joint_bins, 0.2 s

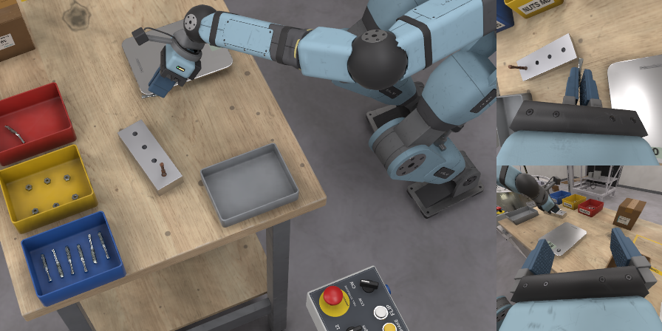R joints 12 25 2 129 -122 53 -26, 554 -267 220, 79 61 -7, 61 -77 19, 94. L joints 97 15 -116 77 -124 59 55, 789 87 95, 67 11 -73, -27 -89 -37, 7. Torso joints 305. Camera 965 1099 1516, -17 -47 -87, -92 38 -3

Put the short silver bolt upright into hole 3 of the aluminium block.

128 128 128 128 128 128 128 255 135 124 118 124 136 128 74 0 128
